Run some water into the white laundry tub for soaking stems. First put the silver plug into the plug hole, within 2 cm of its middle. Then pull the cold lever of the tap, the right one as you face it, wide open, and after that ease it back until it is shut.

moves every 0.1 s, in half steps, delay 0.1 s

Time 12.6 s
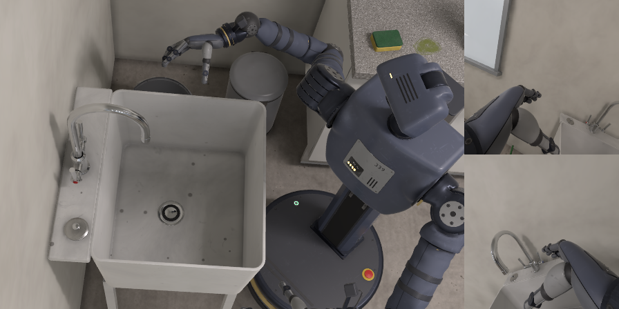C562 R511866506464539415407484532096t515488623i521606624m504606625r487607622l472604602e620893544 L558843343439549562578521559096t515512623i521394624m504394625r487393622l472396602e649893341

hold
Rm500498500
Ri498500500m500481499r500489501l500498501
Ri496500500m500456485r500458494l502476507
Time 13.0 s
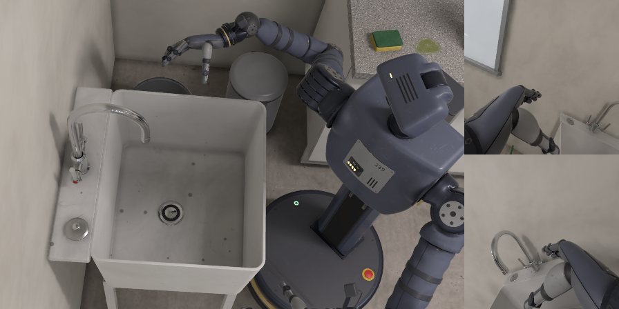C562 R511866506464539415407484532096t515488623i521606624m504604625r487606622l472604602e620893544 L558843343439549562578521559096t515512623i521394624m504394625r487393622l472396602e649893341

Ri495500500m502446462r502437467l506446496
Rm502460457r503451448l507440468
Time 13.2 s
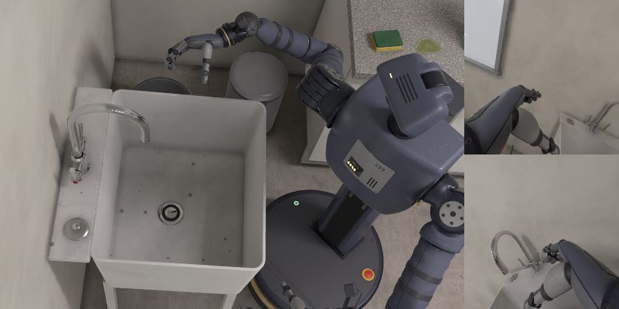C562 R511866506464539415407484532085t515488623i518605624m504571617r487575620l473588608e620893544 L558843343439549562578521559096t515512623i521394624m504394625r487393622l472396602e649893341

Ri498500500m502484470l505463455
R500500500l501490466
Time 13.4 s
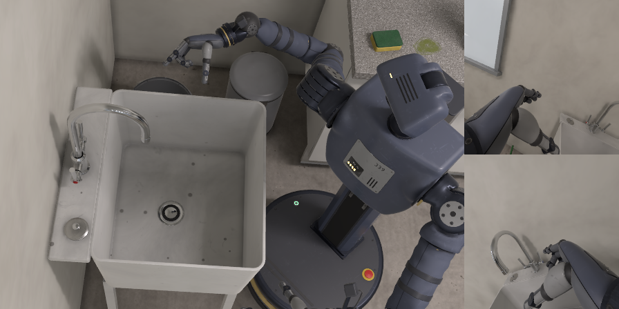C562 R511866506464539415407484532072t515488623i516604624m506545585r490540580l478541585e620893544 L558843343439549562578521559096t515512623i521394624m504394625r487393622l472396602e649893341

Rm500499494l500500486
Rm500500496r500500498l500502495
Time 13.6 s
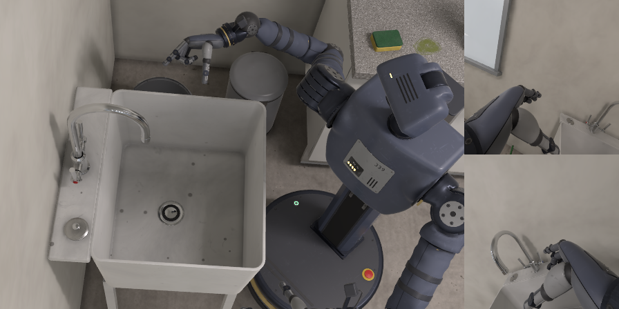C562 R511866506464540415407484532072t515488623i515605624m506544578r490540571l479538564e620893544 L558843343439549562578521559096t515512623i521394624m504394625r487393622l472396602e649893341

R500494500m500500497r500501496l500501497 L500494500
R500480500e500482500 L500480500e500480500
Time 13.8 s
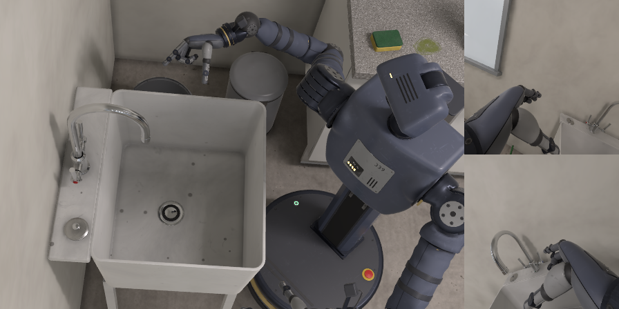C562 R511866506464539415407484532072t515488623i515605624m506544575r490540570l479539561e620893544 L558843343439549562578521559096t515512623i521394624m504394625r487393622l472396602e649893341

R500464500e502464499 L500464500e500464500
R500454500e500456500 L501454502e500456500
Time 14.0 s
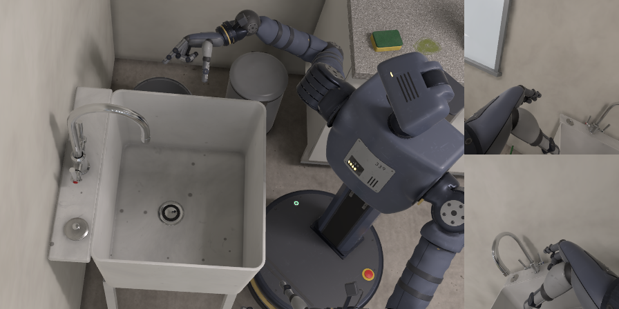C562 R511863506464539415407484532072t515488623i515606624m506544575r490541567l478539560e620891544 L558840343439549562578521559096t515512623i521394624m504394625r487393622l472396602e648891341

R501456502e500456500 L501456502e500456500
R500462500e503458497 L500462500e501460502
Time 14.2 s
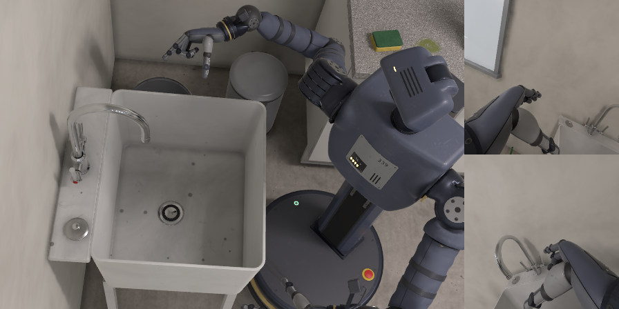C562 R511858506464539415407484532072t515488623i515606624m506544575r490541567l478539560e620886544 L558835343439549562578521559096t515512623i521394624m504394625r487393622l472396602e648886341

R500476500e503472497 L500478500e503474503
L500492500
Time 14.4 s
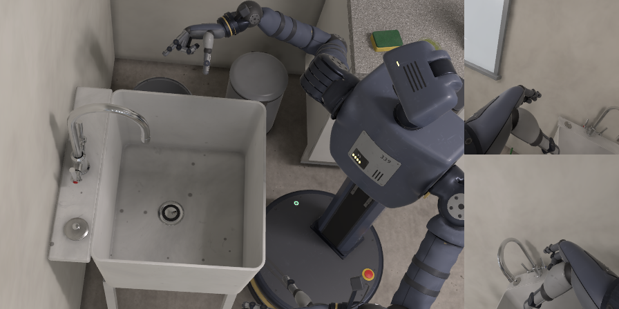C562 R511854506464540415407484532072t515488623i515606624m506544575r490541567l478539560e620881544 L558831343439549562578521559096t515512623i521394624m504394625r487393622l472396602e649881341

hold
hold
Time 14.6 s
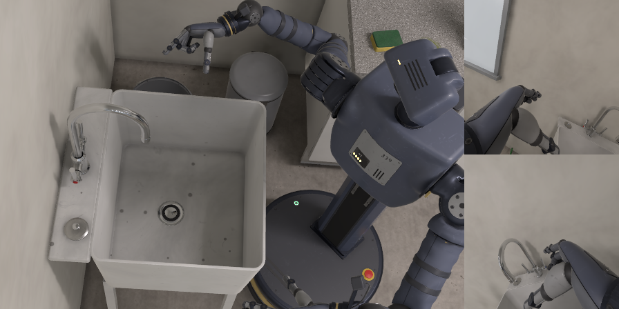C562 R511854506464540415407484532072t515488623i515606624m506544575r490541567l478539560e620880544 L558831343439549562578521559096t515512623i521394624m504394625r487393622l472396602e649880341

hold
hold
R491512486502500496500t500507502i500493502
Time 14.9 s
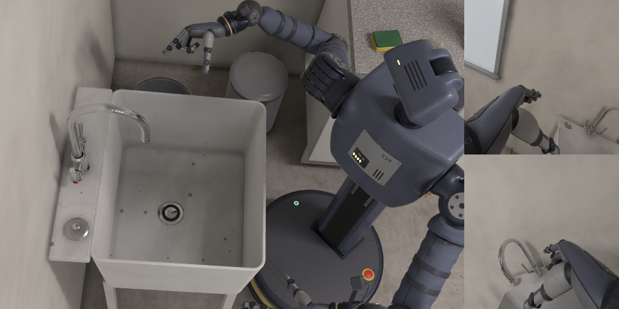C562 R511854506464539415407484532072t515488623i515606624m506544575r490541567l478539560e620880544 L558831343439549562578521559096t515512623i521394624m504394625r487393622l472396602e649880341

R481524471505500491500t500512501i500489501e476508502
R473536458507500486500t500511501i500488501e459518498
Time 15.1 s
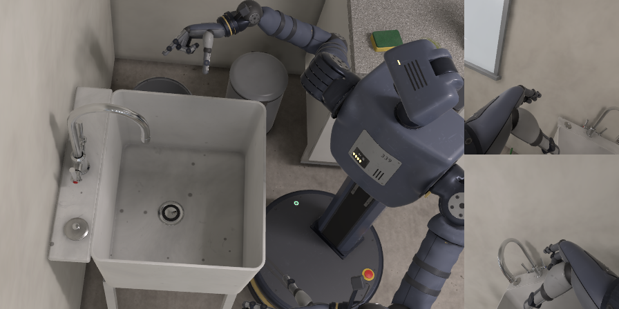C562 R510855505465540416406485532070t515489623i515604624m506544575r490541567l478539560e620880544 L558831343439549562578521559096t515512623i521394624m504394625r487393622l472396602e649880341

R465546448507502484500t500511500i500488500e454510504
R462556438510504481500t500511500i500488500e449500511
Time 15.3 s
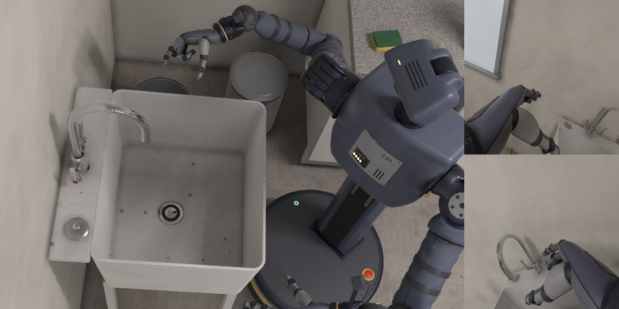C562 R507859501467544417406489532055t515499625i515594625m506544575r490541567l478539560e615882544 L558831343439549562578521559096t515512623i521394624m504394625r487393622l472396602e649880341

R461562431512504480500t500511500i500488500
R463568430512504483500t500511500i500488500
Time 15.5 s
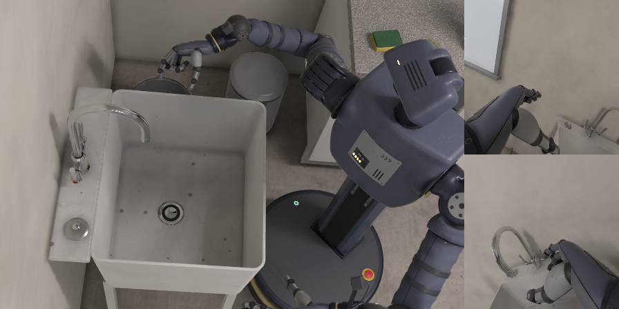C562 R503865494469549419406494533045t515505625i515586626m506544575r490541567l478539560e610882545 L558831343439549562578521559096t515512623i521394624m504394625r487393622l472396602e649880341

R465570430510504484500t500510500i500495500
R468572430511506485500t500509500i500495500
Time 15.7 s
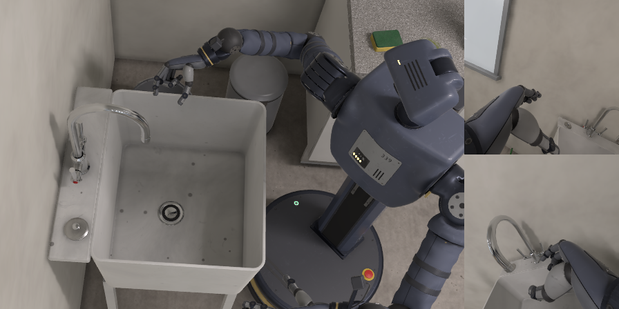C562 R499873487472554421406500534035t515512625i515579626m506544575r490541567l478539560e603883545 L558831343439549562578521559096t515512623i521394624m504394625r487393622l472396602e649880341

R473574429511508488500t500501499i500495499r500500499l501500499
R475574429511508491500t500511498i501483497m500500497r500500497l501500498
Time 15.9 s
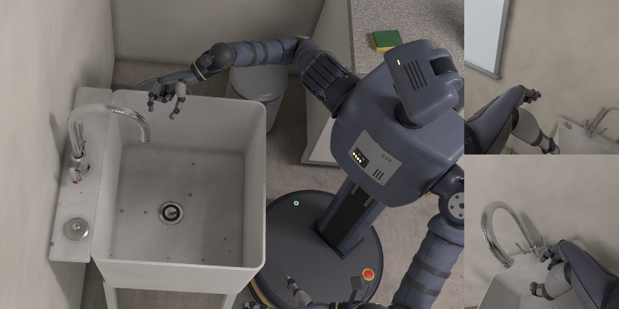C562 R495881479473559424407504535027t515518625i515576626m506544575r490541567l478539560e596886543 L558831343439549562578521559096t515512623i521394624m504394625r487393622l472396602e649880341

R478574430511508494500t500502500i500497500m500500499r500500499l501500500 L502500499
R478574430510508497500t501513498i501490498m500500498r500500499l500500499
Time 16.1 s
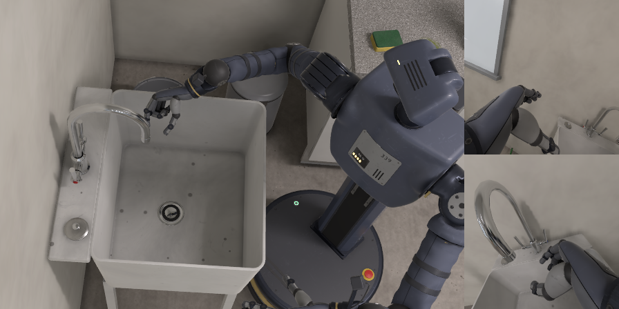C562 R493890471473563427408506538022t515520624i516570624m506544574r490541565l479539559e591890538 L558831343439549562578521559096t515512623i521394624m504394625r487393622l472396602e649880341

R477574428509508498500t500497501i499508502m500500502r500500501l500500501
R472566422508508501500i499507501
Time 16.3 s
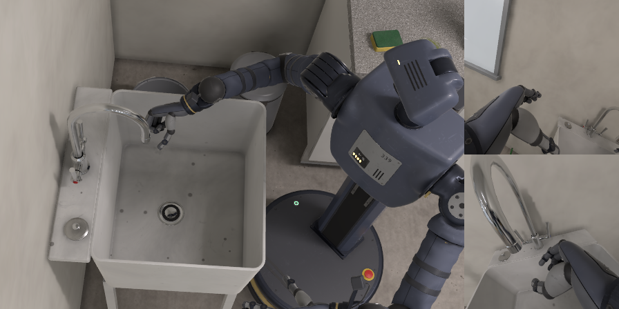C562 R490898464472566430409505541015t515525624i516567624m506544573r490541565l479539559e588895531 L558831343439549562578521559096t515512623i521394624m504394625r487393622l472396602e649880341

R467558419508508504500
R457544416508508504500e461534413
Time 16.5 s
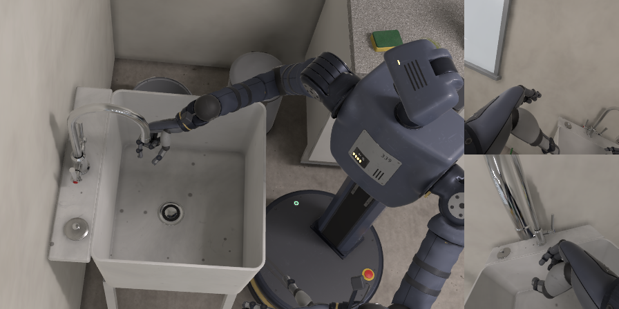C562 R487906455470568433410504544019t515523624i515571625m506544574r490541566l479539559e585900523 L558831343439549562578521559096t515512623i521394624m504394625r487393622l472396602e649880341

R448530416507508505500e450524409
R438514416507510505500e444516404
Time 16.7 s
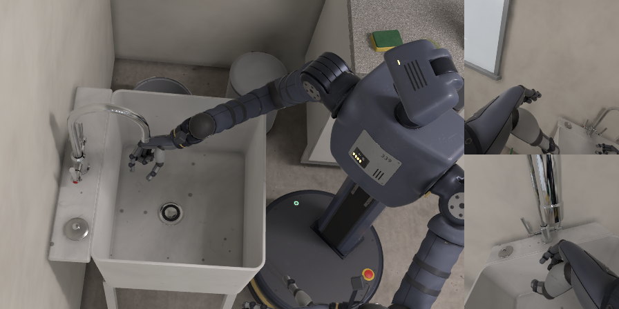C562 R483911446467569436412502547022t515521625i515573625m506544574r490541566l479539560e581904513 L558831343439549562578521559096t515512623i521394624m504394625r487393622l472396602e649880341

R432502421505512506500e441508401
R426490429504512505500e439496405
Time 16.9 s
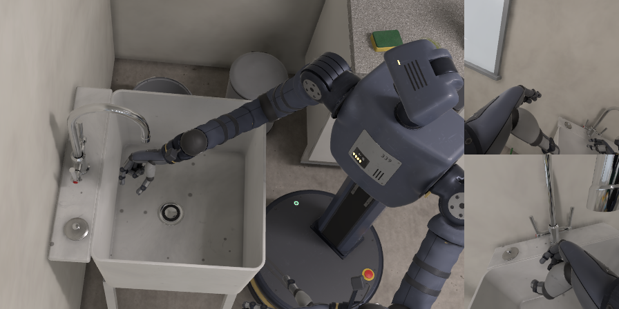C562 R476913437464570439413499550023t515521625i515573625m506544574r490541566l479539560e575906503 L558831343439549562578521559096t515512623i521394624m504394625r487393622l472396602e649880341

R425484437503512503500e439486410
R428480453500510500500e443478425
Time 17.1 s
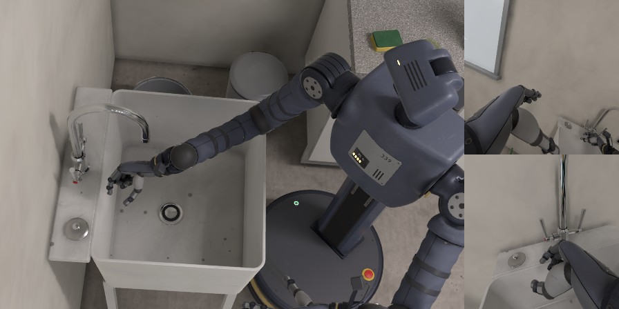C562 R467912429460570441415496553023t515521625i515573625m506544574r490541566l479539560e568905492 L558831343439549562578521559096t515512623i521394624m504394625r487393622l472396602e649880341

R436480470499508498500e451476444
R453486484497508497500e462478464
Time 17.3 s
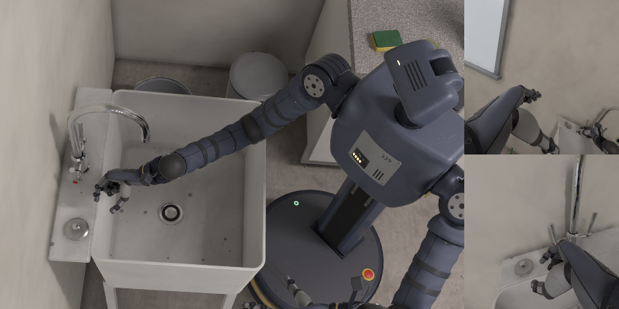C562 R459910423458571443418496556023t515521625i515573625m506544574r490541566l479539560e561903484 L558831343439549562578521559096t515512623i521394624m504394625r487393622l472396602e649880341

R471494493495506494500e477484478
R486496499e488492489
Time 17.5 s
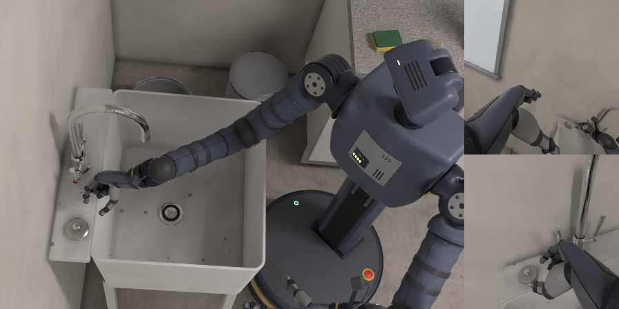C562 R454909421457571444419497559023t515521625i515573625m506544574r490541566l479539560e557900479 L558831343439549562578521559096t515512623i521394624m504394625r487393622l472396602e649880341

hold
hold
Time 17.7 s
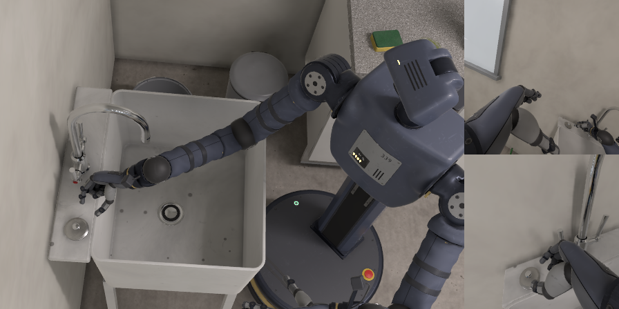C562 R452908420458571443420500560023t515521625i515573625m506544574r490541566l479539560e555899478 L558831343439549562578521559096t515512623i521394624m504394625r487393622l472396602e649880341

hold
R489512493
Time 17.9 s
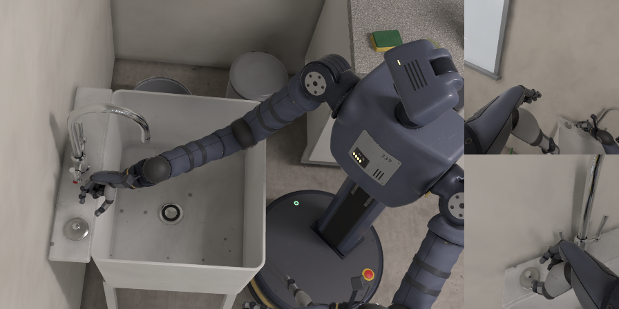C562 R452908421458570443420500560023t515521625i515573625m506544574r490541566l479539560e555899478 L558831343439549562578521559096t515512623i521394624m504394625r487393622l472396602e649880341

R479526484
R470536476
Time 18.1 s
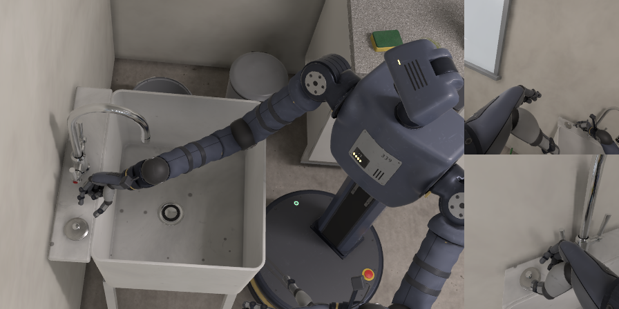C562 R450910420457570443420500560023t515521625i515573625m506544574r490541566l479539560e555899477 L558831343439549562578521559096t515512623i521394624m504394625r487393622l472396602e649880341

R466542471502500499500t500503500i500497500
R470544473t500506499i500495499m500500499
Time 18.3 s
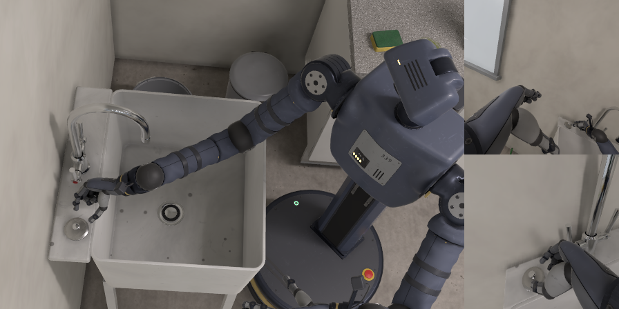C562 R447914417458571443420500560023t515521625i515573625m506544574r490541566l479539560e554898474 L558831343439549562578521559096t515512623i521394624m504394625r487393622l472396602e649880341

R478544479t500504500i500497500m500499500
R487536487t500505500i500496500m500499500
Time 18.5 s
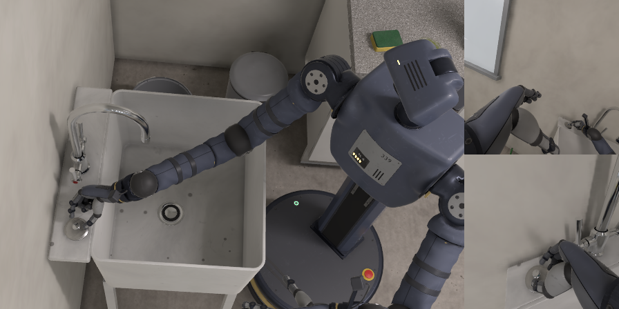C562 R444919414458571444420500560017t515524624i515570625m506544574r490541566l479539560e552896471 L558831343439549562578521559096t515512623i521394624m504394625r487393622l472396602e649880341

R494526492m500500501
R497514497t500504500i500496500m500501500
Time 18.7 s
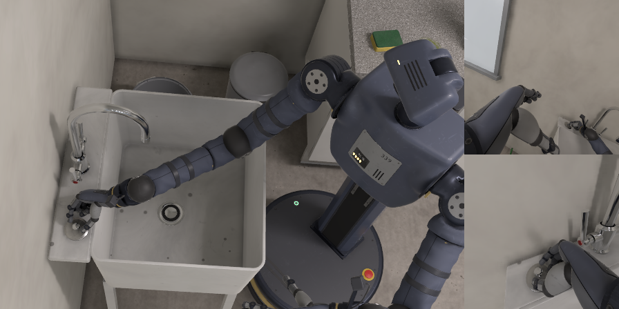C562 R442923412458571444420500560014t515527624i515569625m506543574r490541566l479539560e551895469 L558831343439549562578521559096t515512623i521394624m504394625r487393622l472396602e649880341

Rt500504500i500496500
Rt500504500i500496500
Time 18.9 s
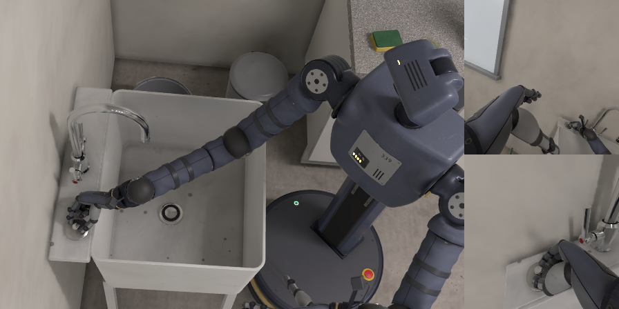C562 R442924412458571444420500560011t515529624i515567625m506543574r490541566l479539560e551895468 L558831343439549562578521559096t515512623i521394624m504394625r487393622l472396602e649880341

Rt500504500i500496500
Rt500505500i500496500
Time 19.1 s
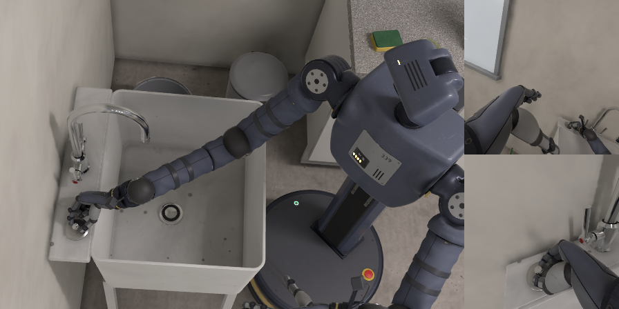C562 R442924412458571444420500560008t515531625i516564625m506544574r490541566l479539560e551895468 L558831343439549562578521559096t515512623i521394624m504394625r487393622l472396602e649880341

Rt500501499i500499499
Rt500509497i501491497m500500499r500500499l500500499
Rt501518494i502483494m500500497r500500497l500500497
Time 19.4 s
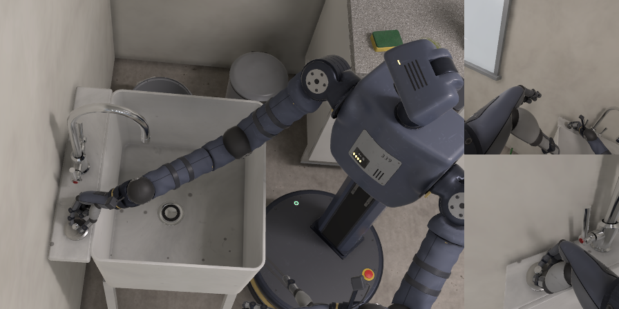C562 R442924412458571444420500560007t515531625i516564625m506544574r490541566l479539560e551895468 L558831343439549562578521559096t515512623i521394624m504394625r487393622l472396602e649880341

Rt502522492i503479492
Rm500500497r500500497l501500497
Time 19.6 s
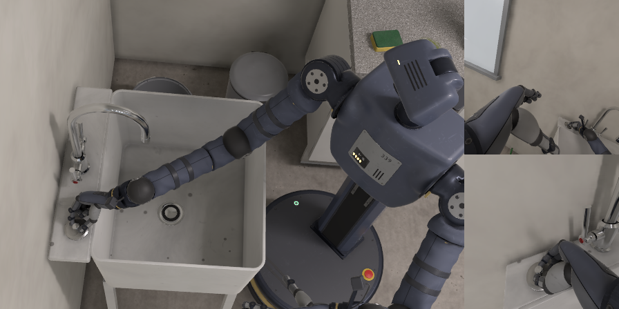C562 R442924412458571444420500560005t515533624i515562625m506544572r490541564l479539558e551895468 L558831343439549562578521559096t515512623i521394624m504394625r487393622l472396602e649880341

R500496500t503522492m500500497r500500497
R500484500i504479492m500500497l501501498
